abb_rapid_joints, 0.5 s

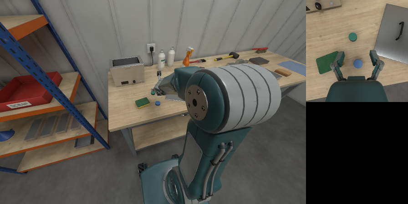R joints 1 8 124 134 -5 49, 540 -19 111, 70 -7 -71, -9 -100 1, 60. Base. Head -13 48. Camera 18 136 582, 66 -16 -74, -23 -97 0
MoveAbsJ [0.8,7.6,124.1,133.7,-4.8,49.1], vmax, fine, tool0;
g_MoveTo 59.8;
Set_base [0.0,0.0,0.0];
Set_head [-13.3,47.6];

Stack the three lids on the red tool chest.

MoveAbsJ [-6.6,20.8,106.8,146.8,-27.0,54.4], vmax, fine, tool0;
